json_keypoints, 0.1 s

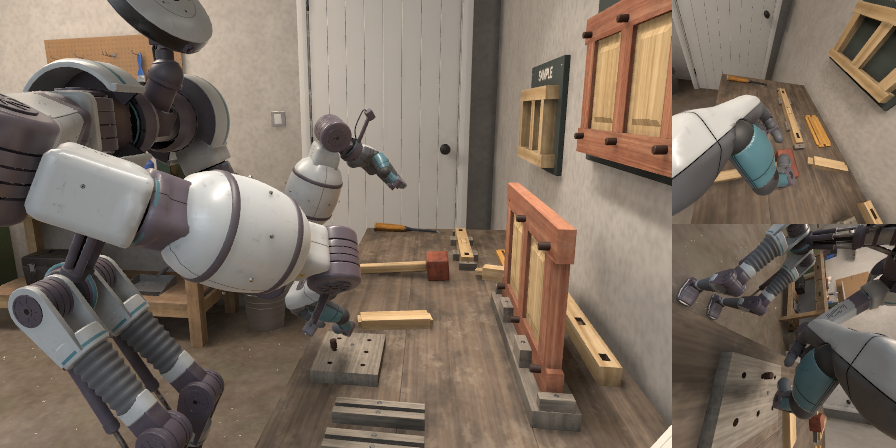R 536 -188 70, 32 55 -77, -86 51 0, 11, tips 24 36 133, 26 81 135, 9 54 93. L 646 302 259, 73 -13 -68, -2 -98 18, 12, tips 24 -35 133, 26 -81 136, 9 -54 93. Base. Camera 709 -1045 466, -18 96 -22, 98 18 -2
{"right": {"points": [496.9, -254.0, 161.7, 549.1, -195.5, 69.5, 522.1, -179.6, 69.6], "thumb": [24.2, 35.8, 133.3], "index": [26.1, 80.7, 135.3], "middle": [8.8, 54.3, 92.6]}, "left": {"points": [559.0, 318.2, 339.7, 645.8, 286.6, 261.5, 646.3, 317.9, 255.8], "thumb": [24.1, -35.2, 133.1], "index": [25.8, -80.7, 135.5], "middle": [8.6, -54.2, 92.9]}, "base": [0.0, 0.0, 0.000]}

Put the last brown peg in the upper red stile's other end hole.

{"right": {"points": [498.9, -255.4, 150.5, 551.9, -197.2, 58.6, 524.9, -181.3, 58.5], "thumb": [24.3, 35.3, 133.3], "index": [26.1, 81.3, 135.9], "middle": [8.8, 54.3, 92.7]}, "left": {"points": [559.0, 318.2, 339.6, 645.9, 286.7, 261.3, 646.3, 317.8, 255.7], "thumb": [24.6, -35.7, 132.8], "index": [25.6, -80.9, 136.1], "middle": [8.6, -54.4, 92.2]}}
